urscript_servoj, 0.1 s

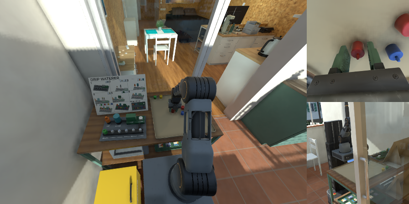R joints 9 38 101 0 41 -1, 525 -71 33, 0 0 -100, -14 -99 0, 40. Torso joints 486. Base. Head -7 47. Camera 19 157 693, 68 -8 -73, -12 -99 0
servoj([0.1524, 0.6709, 1.7592, 0.0010, 0.7074, -0.0088])
rq_move(147)
set_torso([0.486])
set_base([0.000, 0.000, 0.0000])
set_head([-0.1234, 0.8195])

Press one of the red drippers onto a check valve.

servoj([0.1523, 0.6868, 1.7584, 0.0010, 0.6913, -0.0088])
set_base([0.000, 0.000, -0.0001])
